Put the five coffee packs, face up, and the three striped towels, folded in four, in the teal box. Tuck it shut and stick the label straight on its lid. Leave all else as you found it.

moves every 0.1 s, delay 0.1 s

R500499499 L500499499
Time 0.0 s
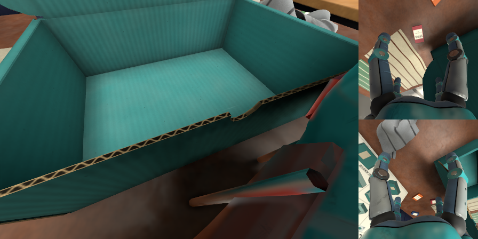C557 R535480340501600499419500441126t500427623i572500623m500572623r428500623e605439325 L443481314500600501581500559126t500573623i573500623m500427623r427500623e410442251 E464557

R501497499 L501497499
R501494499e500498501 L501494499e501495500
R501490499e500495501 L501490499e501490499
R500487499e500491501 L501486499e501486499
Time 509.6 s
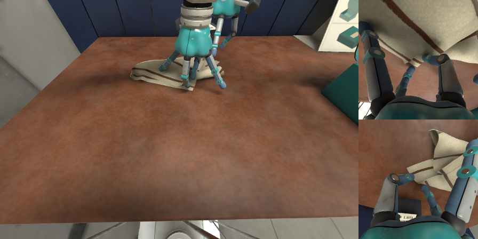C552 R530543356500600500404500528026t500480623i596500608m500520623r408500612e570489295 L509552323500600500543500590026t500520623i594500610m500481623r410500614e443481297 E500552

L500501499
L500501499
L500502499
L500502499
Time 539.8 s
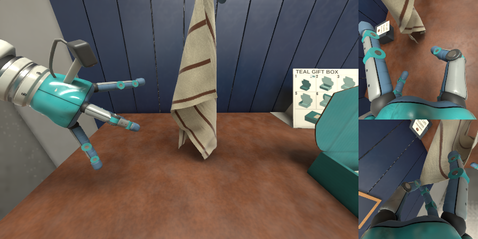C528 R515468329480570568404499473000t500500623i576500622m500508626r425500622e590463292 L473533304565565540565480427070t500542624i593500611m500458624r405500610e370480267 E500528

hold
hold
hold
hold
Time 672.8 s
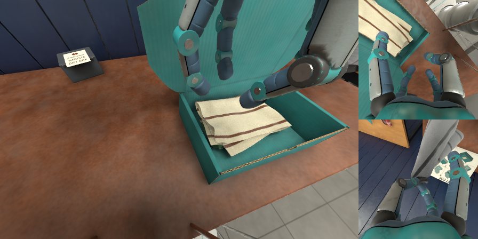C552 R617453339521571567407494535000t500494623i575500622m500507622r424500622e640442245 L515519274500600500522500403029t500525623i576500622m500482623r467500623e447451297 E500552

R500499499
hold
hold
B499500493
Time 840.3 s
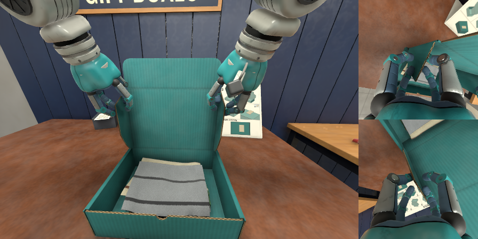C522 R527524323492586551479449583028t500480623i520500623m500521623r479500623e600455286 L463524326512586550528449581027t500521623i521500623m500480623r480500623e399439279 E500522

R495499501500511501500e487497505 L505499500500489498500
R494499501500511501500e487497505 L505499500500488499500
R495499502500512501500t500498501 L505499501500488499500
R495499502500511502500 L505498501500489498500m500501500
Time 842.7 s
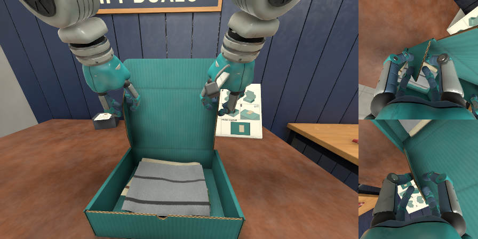C522 R525524323499586552481449584028t500479623i521500623m500520623r479500623e595455288 L465524327505586551526449582028t500520623i521500623m500479623r480500623e403439281 E500522

R502499499500489497500e505495497 L497499498501510503500m500501500e496497496
R502499499500490497500 L498499499501510503500
R502498498500492497500 L499498499500509502500
R502498498500494498500 L498499499500506501500
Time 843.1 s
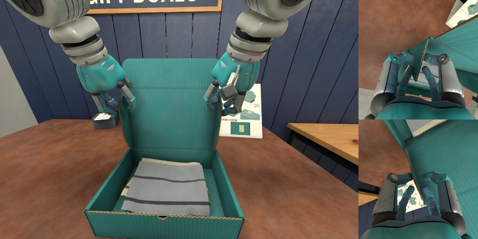C522 R526524323495586551466451580028t500479623i521500623m500520623r479500623e598453287 L464524327509586551541450577028t500520623i521500623m500479624r480500623e401438280 E500522

R501499499500495499500 L498499499500504501500m500500499
R500499499 L499499499500503501500m500501499
hold
Rt500501499
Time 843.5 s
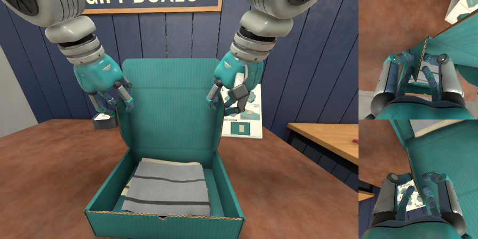C522 R527524323493586551460451578029t500479623i521500623m500520623r479500623e598453286 L463524326511586550546451574028t500520623i521500623m500479623r480500623e400438279 E500522

hold
hold
hold
Lm500501499
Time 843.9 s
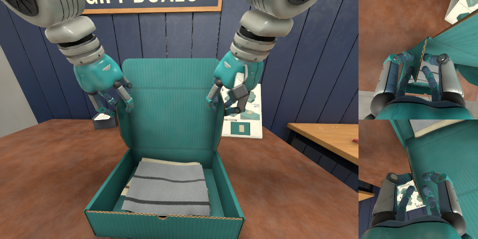C522 R527524323493586551460451578028t500479623i521500623m500520623r479500623e598453286 L463524326511586550546451574028t500520623i521500623m500479623r480500623e400438279 E500522

Rt500501500
R499499498
hold
Rt500501500
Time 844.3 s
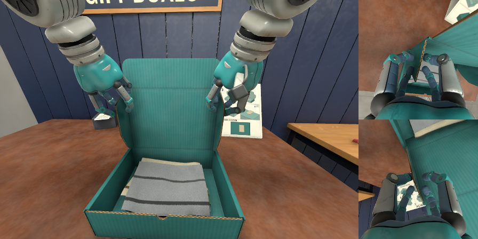C522 R527524323493586551460451578028t500479623i521500623m500520623r479500623e598453286 L463524326511586550546451574028t500520623i521500623m500479623r480500623e400438279 E500522

R500498499 Lm500502500
R500498499500499499500
R500498499501498499500 L500498499500502501500
R501498499501496499500 L500498499500504501500
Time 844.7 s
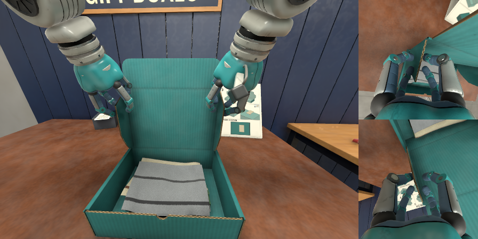C522 R527524323493586551459451577028t500479623i521500623m500520623r479500623e598453286 L463524326511586550547451574028t500520623i521500623m500479623r480500623e400438279 E500522

R502498499500494499500 L499498499501506501500
R502498498500492498500 L498498499501508502500
R502497498500491498500 L497496498501509502500
R503495498501490498500 L496494498501510502500e496494494
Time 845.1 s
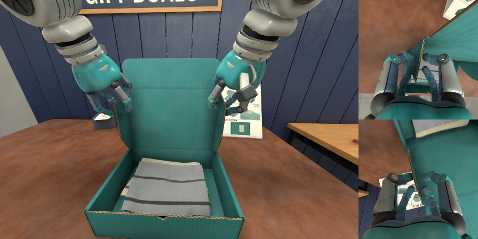C522 R527524322490586550450452572028t500479623i521500623m500520623r479500623e601452285 L462524326514586549556452568028t500520623i521500623m500479623r480500623e398437278 E500522

R504493496501490497500 L496493497500510503500m500502499e495493493
R505491495501490497500 L495492495500510503500e493494492
R505487493500491498500 L494489493501508501500m500502499e490493489
R505484491500494499500 L493486491500506501500
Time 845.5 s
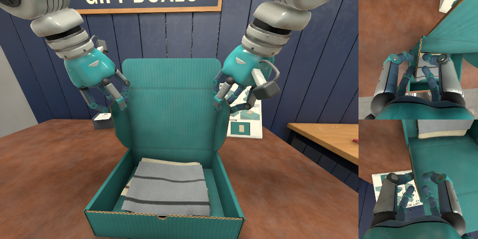C522 R529521321486586549438454563028t500479623i521500623m500520623r479500623e605449282 L460521325518586547567454558028t500520623i521500623m500480623r480500623e395434274 E500522

R505483489500496500500 L494484490500505501500
R505484491500497500500 L496482492500504500500m500501500
R505488495499499501500 L498481495500502499500
R505491498499501502500 L499480498499500498500m500499500
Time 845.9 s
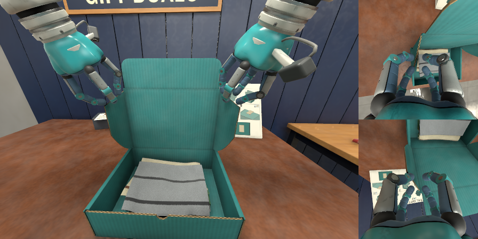C522 R531514318483586548434454559028t500480623i521500623m500520623r479500623e609446278 L458514322521586546571454554027t500520623i521500623m500481623r480500623e391431268 E500522

R506492500499503504500 L500480500499499497500
R506493500498504505500 L501479501499499495500
R506495500497505506500 L501480501498499494500e494495491
R505495501497506507500 L501480501498498494500e495496492
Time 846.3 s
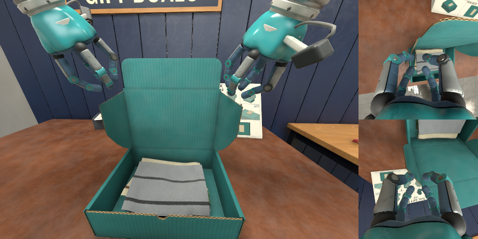C522 R534512318480586547440452564027t500480623i521500623m500520623r479500623e613446275 L458506322526585545567451555027t500520623i521500623m500480623r480500623e388429264 E500522

R505495501497507508500 L502481501499498494500e494499493
R505496501496507508500 L502482501499499494500
R505496500496507507500 L502482502498499494500
R505496501497507507500 L502484502498499494500
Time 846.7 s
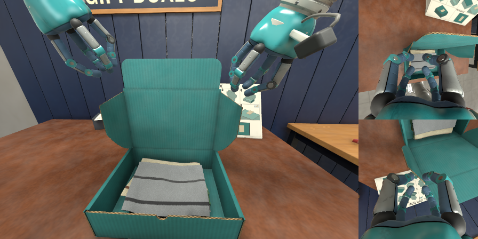C522 R536511318475586544453449572027t500480623i521500623m500520623r479500623e617448272 L459498323532584544561446558027t500520623i521500623m500480623r480500623e385429261 E500522

R505496501497507508500 L502486502498499494500
R505497501496507508500 L502486502497499494500
R506497501496506507500 L503486502497499494500
R506497501495506507500 L504488503497500494500
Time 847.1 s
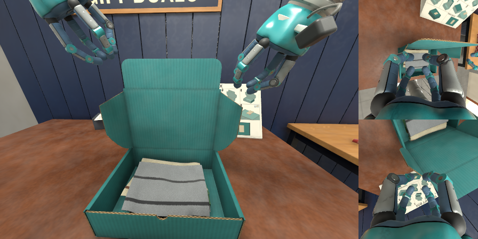C522 R538510319470585543467449579027t500480623i521500623m500520623r479500623e621449269 L460492324539582541555443561027t500520623i521500623m500480623r480500623e383430260 E500522

R506498501495506508500 L504490504497500494500
R507498502495505508500 L505492504495501495500
R509498502494505507500 L509493506494503495500
R509499502494504507500 L512496509494504494500
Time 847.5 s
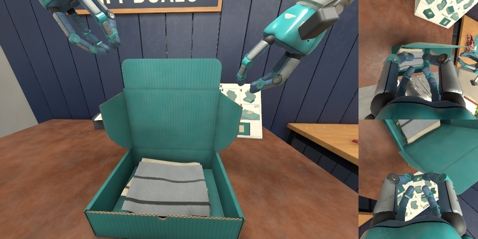C522 R541509320463585539480452586027t500480623i520500623m500520623r479500623e625451266 L463488326546581535551443564028t500520623i521500623m500480623r480500623e383433263 E500522

R508500502494503506500 L514497511494505495500
R507499502495502505500 L515498511494506496500
R507499502495501505500 L515498511494506496500
R507499502496501505500 L515498510494506496500
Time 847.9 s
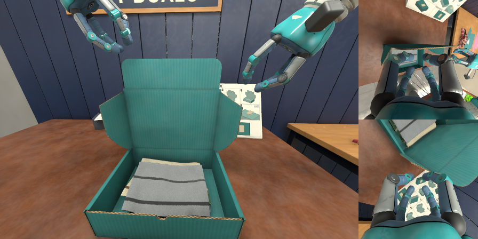C522 R544509321457584533488459590027t500480623i521500623m500520623r479500623e628453264 L469488331555581523552446566028t500520623i521500623m500480623r480500623e387437271 E500522

R506500501496501504500 L516497510494507496500
R506500501496501504500 L515498510495507497500
R505500501497500503500 L513498509496505498500e516506514
R504500500497500502500 L511498507496504498500e514505511
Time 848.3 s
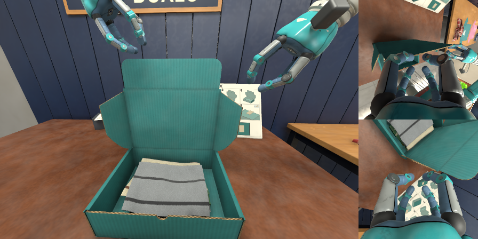C522 R547510322452583528492464593027t500480623i521500623m500520623r479500623e630455262 L476487335560579510557449565028t500520623i521500623m500480623r480500623e394442278 E500522

R503500499498500502500 L508498505497504498500
R502499500499500501500 L505499503
hold
L500498499500500500500
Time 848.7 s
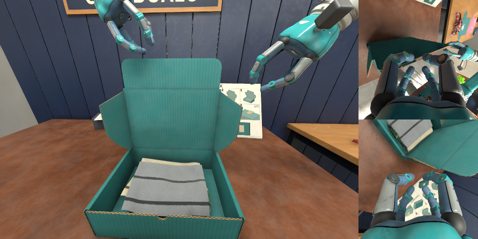C522 R548510322451583526492466594027t500480623i521500623m500520623r479500623e630456262 L479487338562579504558450564028t500520623i521500623m500480623r480500623e398443281 E500522

hold
L500499499
R500499499 L501500499
L502501498
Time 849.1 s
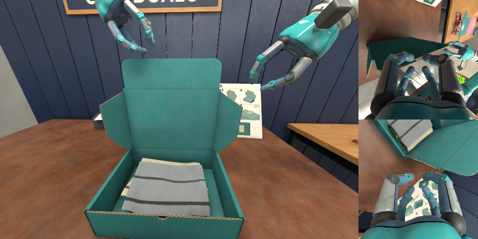C522 R548510322451583526492466594027t500480623i521500623m500520623r479500623e630456262 L479487338562579504558450564028t500520623i521500623m500480623r480500623e398443281 E500522

L503502497
L504504496499500500500
L505505495
L507506496499500500500
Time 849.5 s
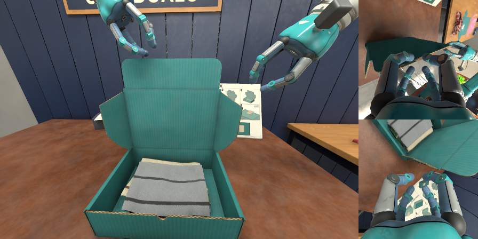C522 R548510322451583526492466594027t500480623i521500623m500520623r479500623e630456262 L481489337562579504558451565028t500520623i521500623m500480623r480500623e398444282 E500522

L508507496
L508509497
L507509498
L507508499
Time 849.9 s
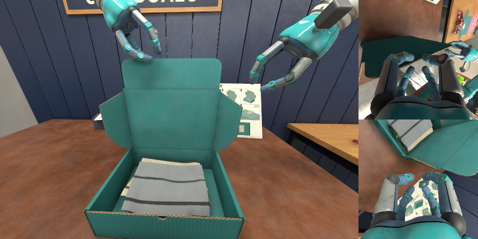C522 R548510322451583526492466594027t500480623i520500623m500520623r479500623e630456262 L484493335562579503558452565028t500520623i521500623m500480623r480500623e400445283 E500522

L507508499
L507507499
L506505500
L504503500
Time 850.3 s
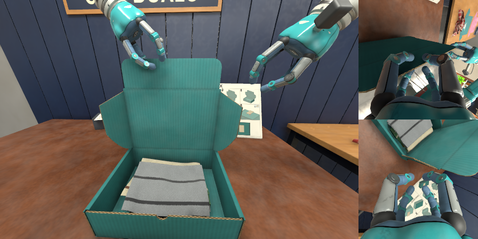C522 R548510322451583526492466594027t500480623i520500623m500520623r479500623e630456262 L487497335562579503559452565028t500520623i521500623m500480623r480500623e402447285 E500522

L502502500
L501500499
hold
hold
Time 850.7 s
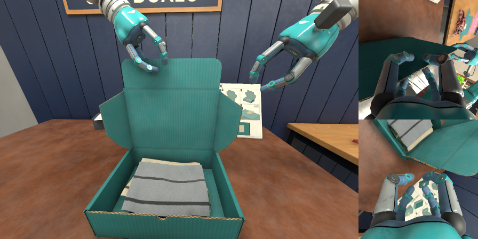C522 R548510322451583526492466594027t500480623i520500623m500520623r479500623e630456262 L488498336562579503558452565028t500520623i521500623m500480623r480500623e402447285 E500522

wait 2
Lt500494499i495500500m500504500r504500500
hold
Lt500495500i495500500r505500500
Lt500496500i495500500m500504500r505500500
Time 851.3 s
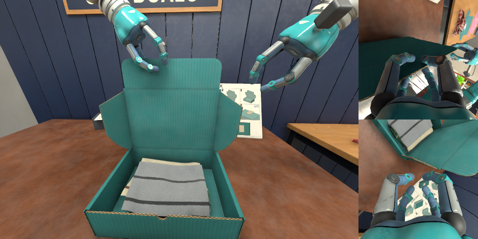C522 R548510322451583526492466594027t500480623i520500623m500520623r479500623e630456262 L488498336562579503558451565019t500515623i517500623m500483623r483500623e402447285 E500522

Lt500496500i495500500m500504500r505500500
Lt500495500i495500500m500504500r505500500
Lt500496500i495500500m500504500r505500500
Lt500496500i494500500m500504500r505500500
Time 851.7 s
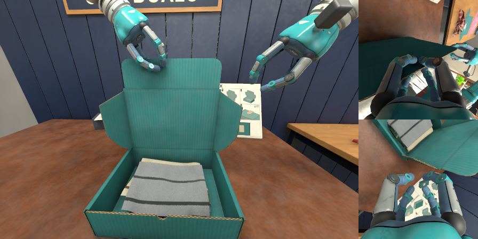C522 R548510322451583526492466594027t500480623i521500623m500520623r479500623e630456262 L488498336562579503558451565010t500510623i511500623m500487623r488500623e402447285 E500522

Lt500495500i494500500m500504500r506500500
Lt500501500i494500500m500501500r500500499
Lt500498498i496500497m500503498r505500497
Lt500494496i491500494m500508495r510500494
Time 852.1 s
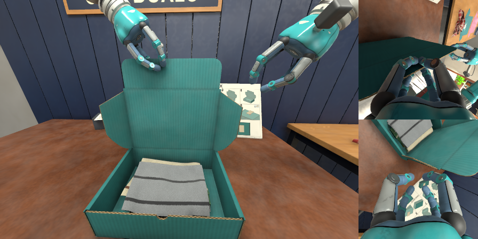C522 R548510322451583526492466594027t500480623i521500623m500520623r479500623e630456262 L488498336562579503558451565008t500510624i508500625m500488623r489500624e402447285 E500522

Lt500490494i487500491m500513493r515500492
hold
Li487500492
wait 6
L500498497
L499498494501500500500
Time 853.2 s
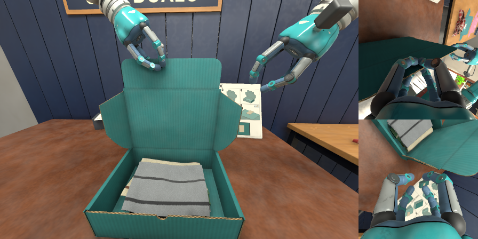C522 R548510322451583526492466594027t500480623i520500623m500520623r479500623e630456262 L488498335562579503558452565004t500508622i507500623m500490622r491500623e402447285 E500522

L499498492503500500500
L500498491503500500500
L500498490504500500500
L499499489505500500500
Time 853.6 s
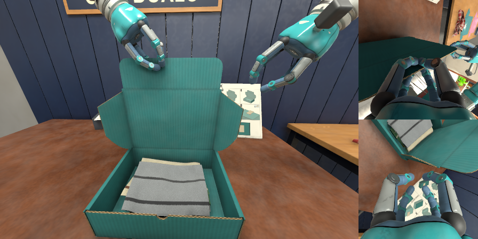C522 R548510322451583526492466594027t500480623i521500623m500520623r479500623e630456262 L488498332562578507558448563004t500508622i507500623m500490622r491500623e400445283 E500522

L499500487506500500500
L499499487506500500500
L500500488507500499500
L500500489509500499500
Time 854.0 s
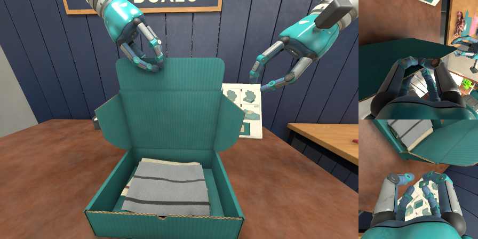C522 R548510322451583526492466594027t500480623i521500623m500520623r479500623e630456262 L488499328562577514558442557004t500508622i507500623m500490622r491500623e396442279 E500522

L500501490509500500500e498486491
L499501493509500500500
L499501495510500500500
L499502496510500500500
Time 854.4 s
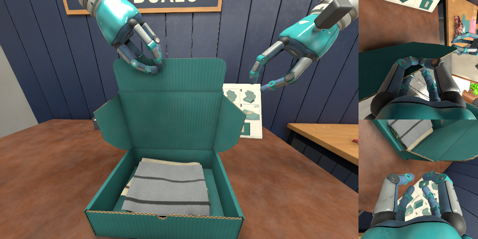C522 R548510322451583526492466594027t500480623i521500623m500520623r479500623e630456262 L488499325563573525557434548005t500508622i507500623m500490622r492500623e395436276 E500522

L500503496510500500500t500491496i487501492r512501494
L500503497510499500500i486501492r511501494
L500503498509499500500i486501492r511501494
L503505497506501501500i486501492r511501494
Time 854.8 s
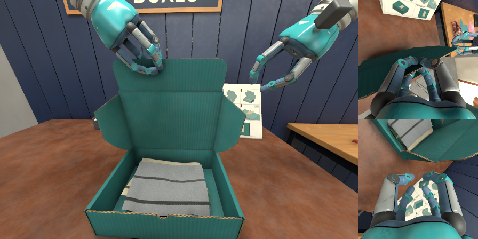C522 R548510322451583526492466594027t500480623i521500623m500520623r479500623e630456262 L488499324564568536556427539005t500509623i508500623m500490622r492500623e401426272 E500522

L502505497506501501500t500490494i486502491r510502494e557457484
L499504498507500500500i486502491r511502494e566456480
R502499499500500501500 L497503501510499501500i486502491m500510495r511502494e546476487
L498505500511499501500i486502492r510502494e524492496
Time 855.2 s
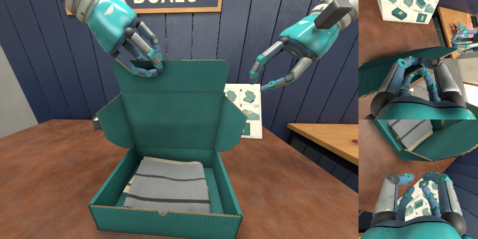C522 R548510322450583526492466594027t500480623i520500623m500520623r479500623e630456262 L488500322565564542556423530006t500509623i508500623m500490622r492500623e419412265 E500522

L497507500511499501500i486502491r510502494e514499502
L497508498510500501500i486502492r510502495e508502505
L498510497510500501500i486502491r509502495e508504507
L499511498510499501500i486502491r509502495e508507509
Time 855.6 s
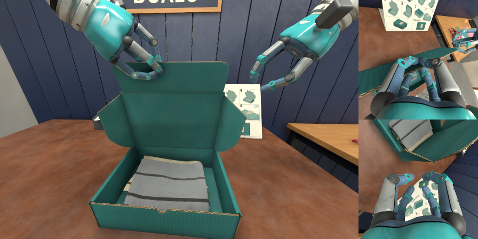C522 R548510322450583526492466594027t500480623i521500623m500520623r479500623e630456262 L488502321565555552555419518006t500509623i508500623m500490622r492500622e423412266 E500522

L499512498509499501500i486502491m501510495r510502495e508508510
L499512498508500501500i486502491r510503494e508509511
L499512499507500501500i486502492r510503495e507509511
Re499496500 L499511499505499501500i486503492m501509496r510503495e505509511
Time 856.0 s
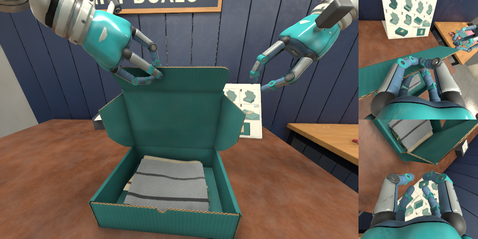C522 R548510322450583526492466594027t500480623i521500623m500520623r479500623e630456262 L488504320565548559555417506004t500508623i507500623m500491622r492500622e425414269 E500522

L499509500503499501500i486503492m501508496r510503495e502508509
L499507500i486503492m501508496r511503494e501506507
L499506500500500501500i486503492m501508496r511503494e501504505
Lt500490495i486503492m501508496r511503494e501503503
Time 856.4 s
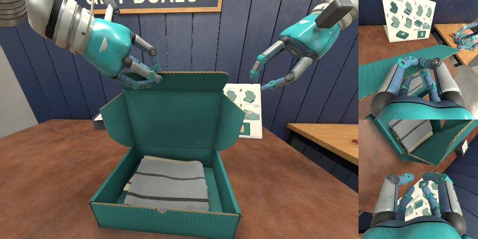C522 R548510322450583526492466594027t500480623i520500623m500520623r479500623e630455262 L488505319565545561555417503003t500508623i507500623m500491622r492500623e425416271 E500522

Li486503492m501508496r511503494
Lt500491495i486503492m501508496r511503494
Li486503492m501508496r511503494
L499504501500499501500i486503492m501507496r511503494
L499504500502499501500i486503492m501507496r511503494e498506506
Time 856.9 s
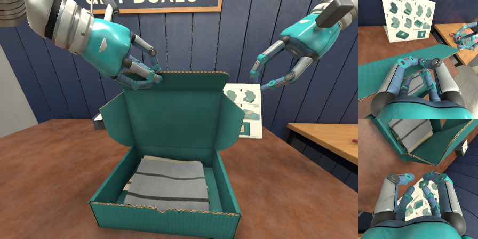C522 R548510322450583526492466594027t500480623i520500623m500520623r479500623e630455262 L488505319565545561555417502003t500508623i507500623m500491622r492500623e425416271 E500522

L499504499504499500500i486503492m501507496r511503494e496508508
L498504499505500500500i486503492m501507496r511503494e498509509
L499504499507500501500i486503491m501507496r511503494e497511510
L499504499508499500500i486503491m501507496r511503494e494515513
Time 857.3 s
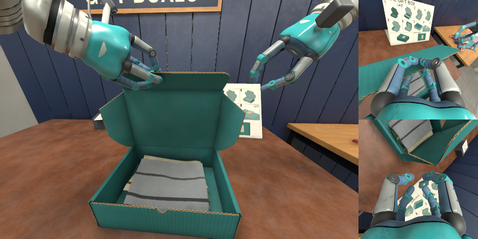C522 R548510322450583526492466594027t500480623i521500623m500520623r479500623e630455262 L488505319565540565555417496004t500508623i507500623m500491622r492500623e423419273 E500522

R499499500 L499504499509499500500t500490494i486503491m501507496r511503494e492517514
L499504500509500500500i486503491m501508496r511503494e491519514
L499505500510500500500i486503491m501508496r510503494e491521515
L499506501510500500500i486503491m501508496r510504494e491524516
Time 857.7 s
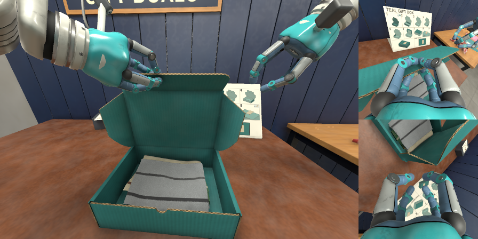C522 R548510322450583526492466594027t500480623i520500623m500520623r479500623e630455262 L488506318565530570554418484005t500508623i507500623m500490622r492500623e419426279 E500522

L499508501510499500500i486503492m501508496r510504495e490527517
L499509501510499500500i486503492m501508496r510504495e490530517
L499509501510500501500i486504491m501508496r510504495e489530515
L499508501510500501500i486504491m501507496r510504494e489531513
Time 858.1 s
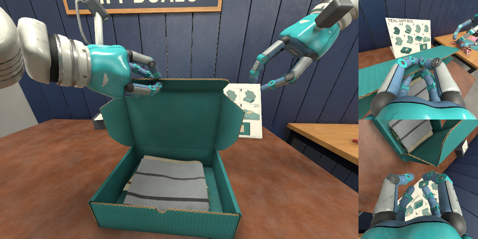C522 R548510322450583526492466594027t500480623i521500623m500520623r479500623e630455262 L488508318565518574554420472004t500508623i507500623m500491622r492500623e415438285 E500522

L499509501510499500500i486504491m501507496r510504494e490532513
L499509502510499500500i486504492m501507497r510504495e490532511
L499509502510500500500i486504492m501507497r510504495e490532509
L499508502510500500500i486504492m501507497r510504495e489531507
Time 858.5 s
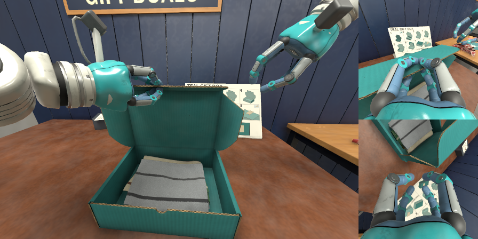C522 R548510322450583526492466594027t500480623i521500623m500520623r479500623e630455262 L488511319565506576554425460004t500508623i507500623m500491622r492500623e411451289 E500522

L499508502509500500500i486504491m501507496r510504494e491527506
L499507502507499500500i486504491m501507496r510504494e493524504
L499506502505499501500i486504491m501507496r510504494e495519502
L499505502504500501500i486504492m501507497r510504495e495515501
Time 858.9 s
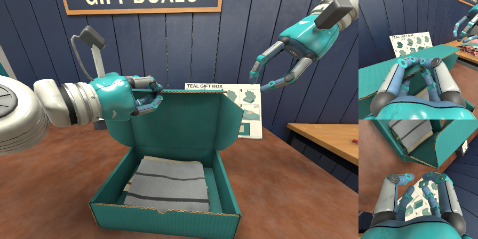C522 R548510322450583526492466594027t500480623i521500623m500520623r479500623e630455262 L488513319565497576553431451004t500508623i507500623m500491622r492500623e407460291 E500522

Li486504492m501507497r510504495
L499503501501499500500i486504492m501507497r510504495
Li486504491m501507496r510504494
Li486504491m501507496r510504494
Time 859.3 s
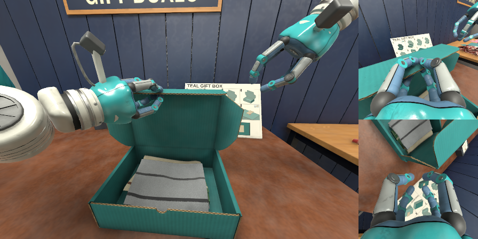C522 R548510322450583526492466594027t500480623i521500623m500520623r479500623e630455262 L488514319565493576553432449004t500508623i507500623m500491622r492500623e407462291 E500522

Lt500491495i488503493m501506497r508503496
L499502501500500501500t500496498i495502497m500502499r504502498
L499503501t500501500i501500500m500499500r499500500
L499505502501500501500t500502500i502500500m500498500r498500500
L499507503503499500500t500503500i503500500m500497500r497500500e495515501
